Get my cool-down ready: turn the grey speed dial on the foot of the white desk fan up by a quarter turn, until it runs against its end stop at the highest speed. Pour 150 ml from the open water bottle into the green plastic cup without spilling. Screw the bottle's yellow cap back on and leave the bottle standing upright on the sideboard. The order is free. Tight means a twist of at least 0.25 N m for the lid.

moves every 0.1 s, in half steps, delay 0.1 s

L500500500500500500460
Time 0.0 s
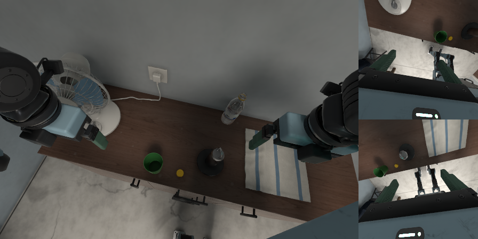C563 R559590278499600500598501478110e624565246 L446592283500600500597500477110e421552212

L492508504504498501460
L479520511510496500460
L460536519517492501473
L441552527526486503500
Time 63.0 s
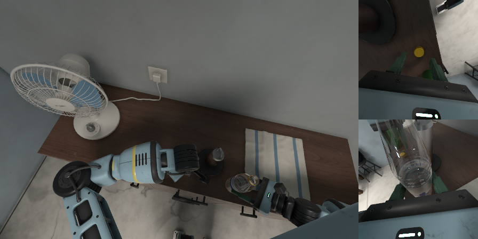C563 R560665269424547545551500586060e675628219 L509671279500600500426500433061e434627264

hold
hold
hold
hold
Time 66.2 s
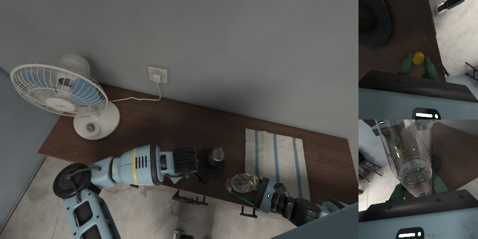C563 R560665269424547545551500586060e675628219 L508672278500600500426500433031e434627263

L503392500498506499500e507432523
L508394499497506500500e509418525
L517396498499506502500e516414525
L535402494500506500500e532412528
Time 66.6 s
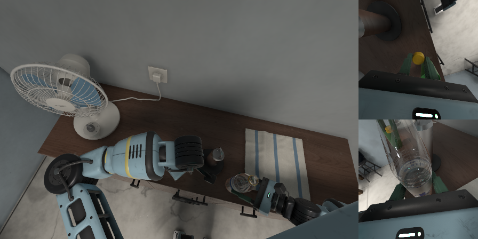C563 R560665269424547545551500586060e675628219 L509652278500600500423500436031e435613268

L551410490500506500500e548408530
L571424485e565416534
L585440483498504499500e580434535
L595454480498506499500e589438529
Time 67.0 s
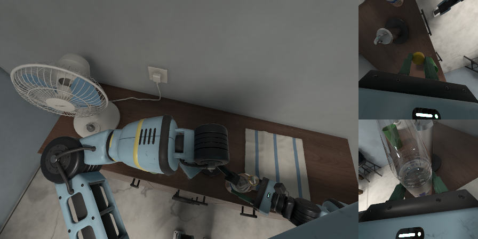C563 R560665269424547545551500586060e675628219 L520630276499600500420500440031e445594275

L599466478500506500500e593444525
L600476477501506498500e596460520
L600482480501506498500
L593492482501506498500
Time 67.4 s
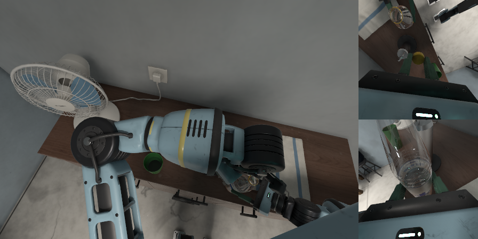C563 R560665269424546545551500586060e675628219 L540622271499600500418499443031e466583280

L583502482
L566512484498504499500
L551518490
L535518494501502498500
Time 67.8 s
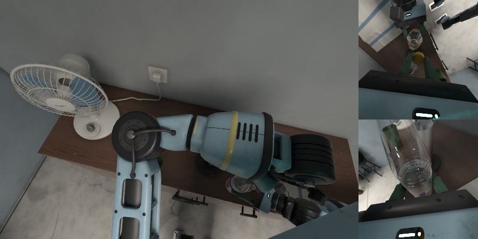C563 R560665269424547545551500586060e675628219 L558622267499600500416499446031e484580282

L521514496
L510508497
hold
hold
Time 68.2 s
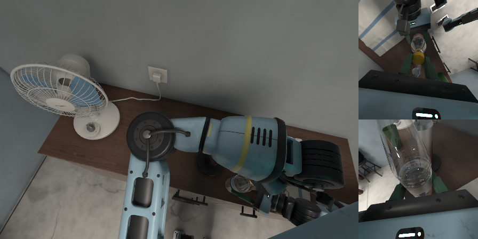C563 R560665269424547545551500586060e675628219 L564625266500600500415500447031e490582282

hold
hold
hold
hold
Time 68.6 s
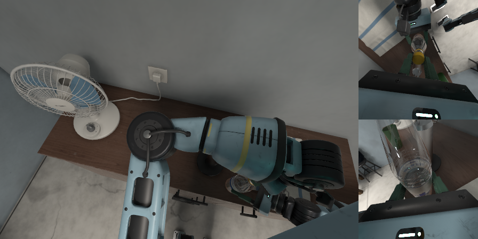C563 R560665269424547545551500586060e675628219 L564625266500600500415500447031e490582282

hold
hold
hold
hold
